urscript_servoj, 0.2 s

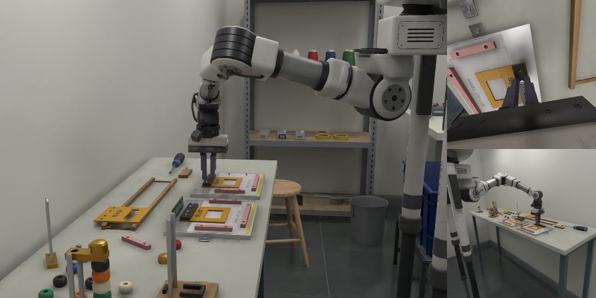R joints -24 109 111 106 76 65 -166, 686 -203 40, 1 0 -100, 100 1 1, 13. Torso joints 670. Base. Camera 429 1196 425, 15 -97 -21, -99 -15 -1
servoj([-0.4144, 1.9015, 1.9385, 1.8479, 1.3344, 1.1417, -2.9024])
rq_move(225)
set_torso([0.670])
set_base([0.000, 0.000, 0.0000])

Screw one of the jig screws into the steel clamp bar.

servoj([-0.4147, 1.9020, 1.9384, 1.8483, 1.3344, 1.1416, -2.9041])
rq_move(255)
set_base([0.000, 0.000, -0.0001])
